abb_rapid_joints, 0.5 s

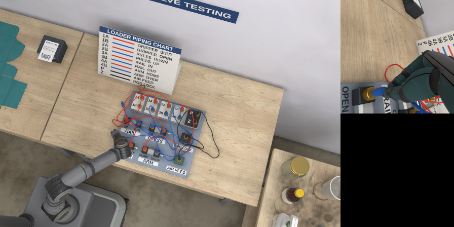R joints 28 13 -8 103 45 61 -105, 451 -153 99, 7 -6 -100, 70 72 0, 0, tips 14 31 106, 14 43 105, 5 37 56. Torso joints 494. Base. Camera 107 -496 1957, 28 7 -96, 30 -95 2
MoveAbsJ [28.2,13.4,-8.4,102.9,44.5,61.2,-105.1], vmax, fine, tool0;
g_MoveTo 0.0;
Set_thumb [14.5,30.7,106.0];
Set_index [14.3,42.9,105.4];
Set_middle [5.3,36.8,55.9];
Set_torso [494.1];
Set_base [0.0,0.0,0.0];

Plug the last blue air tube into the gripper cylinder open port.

MoveAbsJ [28.2,15.0,-7.9,104.4,45.8,58.9,-107.1], vmax, fine, tool0;
Set_thumb [13.8,42.2,102.6];
Set_index [15.4,35.2,103.2];
Set_middle [5.3,36.6,56.3];
Set_base [-0.1,0.2,0.0];
